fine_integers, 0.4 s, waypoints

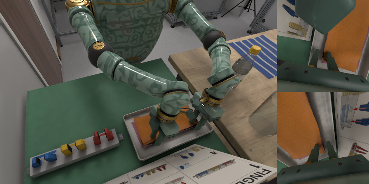R 693 -89 38, 20 -25 -95, 98 3 20, 26. L 686 83 38, 21 -26 -94, -98 -4 -20, 26. Base. Camera 863 -237 595, -56 23 -80, 33 94 4
69266,-8947,3770,19818,19957,-546,2612,68640,8306,3795,21756,-21503,5165,2581,0,0,0

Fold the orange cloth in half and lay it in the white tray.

71755,-8870,4643,19410,19348,600,2612,71083,8333,4612,22004,-22090,6443,2581,5,-7,-3
